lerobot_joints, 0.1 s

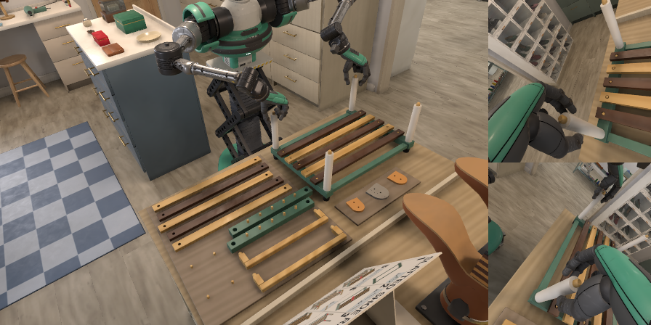R joints 98 51 -95 79 126 -72 -69, 536 -197 184, -1 0 -100, -2 100 0, 32, tips 15 23 124, 24 70 125, 7 71 125, -10 40 66, -22 39 59. L joints 112 45 -110 108 62 -88 109, 537 202 184, 0 -1 -100, -72 -69 0, 32, tips 15 -23 125, 23 -70 125, 6 -70 125, -10 -40 66, -21 -39 60. Torso joints 247. Base. Camera 1360 -764 839, -68 35 -65, 53 84 -11
{"right_j1.pos": 98.5, "right_j2.pos": 50.8, "right_j3.pos": -94.8, "right_j4.pos": 78.9, "right_j5.pos": 126.2, "right_j6.pos": -71.8, "right_j7.pos": -69.5, "right_grip.pos": 33, "right_thumb_x.pos": 14.9, "right_thumb_y.pos": 23.4, "right_thumb_z.pos": 124.2, "right_index_x.pos": 23.9, "right_index_y.pos": 70.1, "right_index_z.pos": 125.5, "right_middle_x.pos": 6.5, "right_middle_y.pos": 70.6, "right_middle_z.pos": 125.2, "right_ring_x.pos": -10.2, "right_ring_y.pos": 40.2, "right_ring_z.pos": 65.7, "right_little_x.pos": -21.6, "right_little_y.pos": 38.7, "right_little_z.pos": 59.2, "left_j1.pos": 112.2, "left_j2.pos": 44.8, "left_j3.pos": -110.4, "left_j4.pos": 107.8, "left_j5.pos": 61.9, "left_j6.pos": -88.2, "left_j7.pos": 108.5, "left_grip.pos": 33, "left_thumb_x.pos": 14.8, "left_thumb_y.pos": -23.1, "left_thumb_z.pos": 124.5, "left_index_x.pos": 23.4, "left_index_y.pos": -70.2, "left_index_z.pos": 125.3, "left_middle_x.pos": 5.8, "left_middle_y.pos": -70.1, "left_middle_z.pos": 125.2, "left_ring_x.pos": -10.0, "left_ring_y.pos": -40.1, "left_ring_z.pos": 65.6, "left_little_x.pos": -21.5, "left_little_y.pos": -39.3, "left_little_z.pos": 59.6, "t1.pos": 246.8, "forward.pos": 0.0, "left.pos": 0.0, "turn_left.pos": 0.0}

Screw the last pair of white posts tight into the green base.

{"right_j1.pos": 96.9, "right_j2.pos": 40.6, "right_j3.pos": -93.2, "right_j4.pos": 64.7, "right_j5.pos": 128.4, "right_j6.pos": -89.7, "right_j7.pos": -93.6, "right_grip.pos": 33, "right_thumb_x.pos": 14.7, "right_thumb_y.pos": 23.4, "right_thumb_z.pos": 124.2, "right_index_x.pos": 23.9, "right_index_y.pos": 70.2, "right_index_z.pos": 125.4, "right_middle_x.pos": 6.6, "right_middle_y.pos": 70.7, "right_middle_z.pos": 125.2, "right_ring_x.pos": -10.3, "right_ring_y.pos": 40.2, "right_ring_z.pos": 65.0, "right_little_x.pos": -21.1, "right_little_y.pos": 38.8, "right_little_z.pos": 59.0, "left_j1.pos": 110.7, "left_j2.pos": 35.4, "left_j3.pos": -110.1, "left_j4.pos": 96.7, "left_j5.pos": 71.3, "left_j6.pos": -100.5, "left_j7.pos": 128.1, "left_grip.pos": 33, "left_thumb_x.pos": 15.0, "left_thumb_y.pos": -22.6, "left_thumb_z.pos": 124.6, "left_index_x.pos": 23.4, "left_index_y.pos": -69.8, "left_index_z.pos": 125.2, "left_middle_x.pos": 5.8, "left_middle_y.pos": -70.1, "left_middle_z.pos": 125.2, "left_ring_x.pos": -10.0, "left_ring_y.pos": -39.8, "left_ring_z.pos": 65.5, "left_little_x.pos": -21.1, "left_little_y.pos": -39.1, "left_little_z.pos": 59.7, "t1.pos": 248.3, "forward.pos": 0.1, "left.pos": -0.1, "turn_left.pos": 0.0}
